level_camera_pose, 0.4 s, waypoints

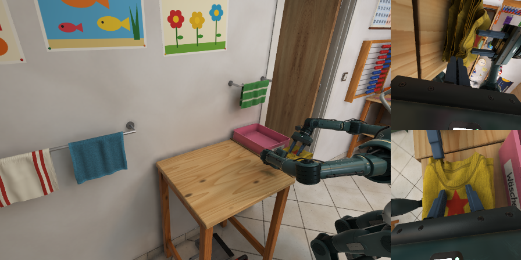R 615 696 1158, -49 80 -35, -58 0 82, 40. L 547 708 1080, 77 44 46, 38 -90 22, 2. Base. Camera 762, 0 43 90, 100 -1 0
R654674539451580465442500582040 L637677520577544546538410522002 B500500500

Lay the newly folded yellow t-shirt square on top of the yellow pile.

R654675539451580465442501582040 L636676520579540547535408520000
